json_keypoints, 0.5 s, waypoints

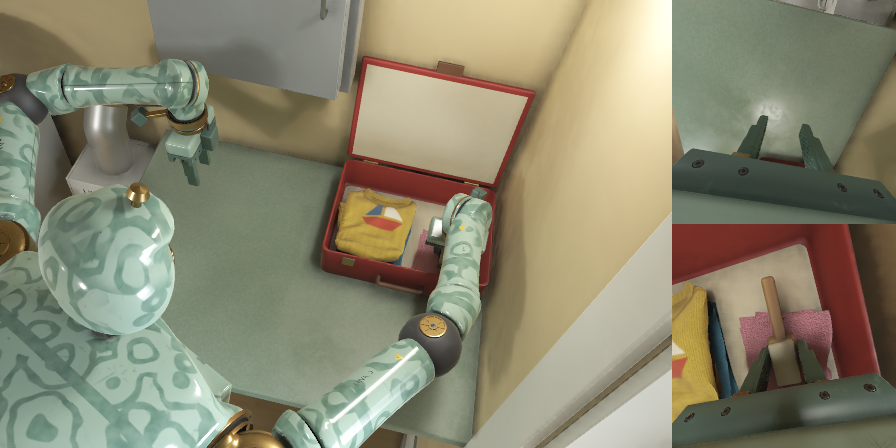R 729 -206 40, 28 10 -95, 39 -92 2, 37. L 467 235 191, 2 -5 -100, 92 39 0, 45. Base. Camera -27 -379 1114, 50 30 -81, 61 -79 8
{"right": {"points": [694.9, -218.4, 154.7, 717.9, -180.1, 39.7, 739.8, -232.5, 40.7]}, "left": {"points": [465.4, 240.5, 310.9, 497.0, 247.3, 190.9, 437.4, 222.0, 191.2]}, "base": [0.0, 0.0, 0.000]}

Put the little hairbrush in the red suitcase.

{"right": {"points": [695.6, -217.5, 150.7, 719.5, -183.8, 35.5, 738.1, -228.4, 36.4]}, "left": {"points": [465.2, 240.4, 310.9, 496.8, 247.2, 190.9, 437.3, 222.0, 191.3]}, "base": [0.1, -0.2, -0.001]}
